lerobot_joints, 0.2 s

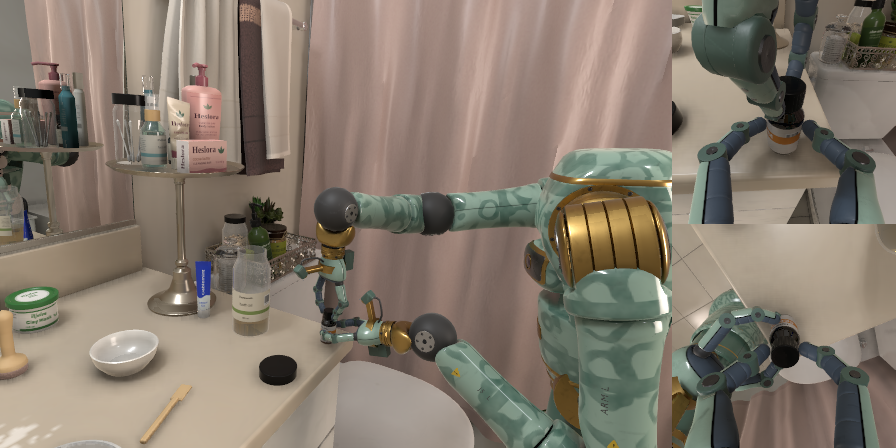R joints 82 -12 -76 66 70 -100 97, 393 144 55, 1 -2 -100, 92 -39 1, 19, tips 0 -15 96, 0 15 96. L joints -12 9 -8 136 -6 -43 103, 387 143 25, 96 -7 -26, -8 -100 0, 24, tips 0 18 96, 0 -17 97. Torso joints 342. Camera 126 686 359, 43 -87 -25, -89 -46 7
{"right_j1.pos": 82.3, "right_j2.pos": -12.0, "right_j3.pos": -75.6, "right_j4.pos": 65.5, "right_j5.pos": 70.4, "right_j6.pos": -100.5, "right_j7.pos": 97.4, "right_grip.pos": 23, "right_thumb_x.pos": 0.0, "right_thumb_y.pos": -15.1, "right_thumb_z.pos": 95.9, "right_index_x.pos": 0.0, "right_index_y.pos": 15.3, "right_index_z.pos": 96.1, "left_j1.pos": -12.0, "left_j2.pos": 9.3, "left_j3.pos": -8.1, "left_j4.pos": 135.6, "left_j5.pos": -6.4, "left_j6.pos": -42.9, "left_j7.pos": 102.6, "left_grip.pos": 29, "left_thumb_x.pos": 0.0, "left_thumb_y.pos": 18.1, "left_thumb_z.pos": 96.1, "left_index_x.pos": 0.0, "left_index_y.pos": -17.1, "left_index_z.pos": 96.8, "t1.pos": 341.6}

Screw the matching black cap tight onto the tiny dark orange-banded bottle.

{"right_j1.pos": 82.3, "right_j2.pos": -12.0, "right_j3.pos": -75.7, "right_j4.pos": 65.6, "right_j5.pos": 70.4, "right_j6.pos": -100.5, "right_j7.pos": 97.4, "right_grip.pos": 29, "right_thumb_x.pos": 0.0, "right_thumb_y.pos": -17.9, "right_thumb_z.pos": 95.8, "right_index_x.pos": 0.0, "right_index_y.pos": 17.4, "right_index_z.pos": 96.2, "left_j1.pos": -12.0, "left_j2.pos": 9.3, "left_j3.pos": -8.1, "left_j4.pos": 135.6, "left_j5.pos": -6.4, "left_j6.pos": -42.9, "left_j7.pos": 102.6, "left_grip.pos": 40, "left_thumb_x.pos": 0.0, "left_thumb_y.pos": 22.9, "left_thumb_z.pos": 96.2, "left_index_x.pos": 0.0, "left_index_y.pos": -22.1, "left_index_z.pos": 96.9, "t1.pos": 341.6}
